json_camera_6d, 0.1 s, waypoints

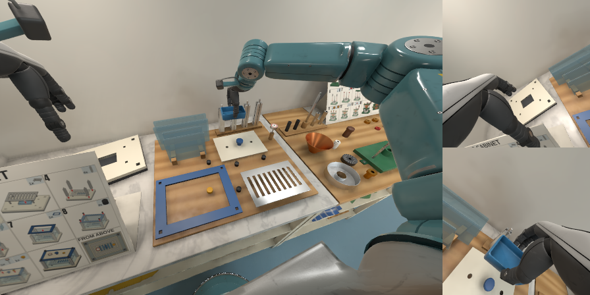R 46 -147 571, 0 70 72, -17 -71 69, 51, tips 15 13 125, 21 78 125, 4 79 125. L -299 -56 281, 0 69 72, 56 60 -58, 96, tips 15 12 123, 21 -106 124, 4 -106 125. Base. Head -22 46. Camera 505, 0 -70 -72
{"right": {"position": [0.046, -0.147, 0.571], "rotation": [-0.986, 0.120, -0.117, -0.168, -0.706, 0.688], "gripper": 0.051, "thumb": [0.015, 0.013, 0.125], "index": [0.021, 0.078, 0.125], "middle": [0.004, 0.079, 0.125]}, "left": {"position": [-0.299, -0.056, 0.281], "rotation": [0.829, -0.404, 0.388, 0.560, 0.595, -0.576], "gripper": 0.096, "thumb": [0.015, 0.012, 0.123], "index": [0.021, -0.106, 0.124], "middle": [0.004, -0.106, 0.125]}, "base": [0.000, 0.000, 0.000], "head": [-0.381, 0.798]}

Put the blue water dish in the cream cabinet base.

{"right": {"position": [0.046, -0.146, 0.572], "rotation": [-0.986, 0.120, -0.117, -0.167, -0.707, 0.687], "gripper": 0.037, "thumb": [0.016, 0.033, 0.122], "index": [0.020, 0.066, 0.124], "middle": [0.004, 0.070, 0.123]}, "left": {"position": [-0.300, -0.056, 0.280], "rotation": [0.828, -0.404, 0.388, 0.560, 0.596, -0.575], "gripper": 0.096, "thumb": [0.015, 0.012, 0.123], "index": [0.021, -0.106, 0.124], "middle": [0.004, -0.106, 0.125]}, "base": [0.011, 0.057, 0.364], "head": [-0.378, 0.799]}
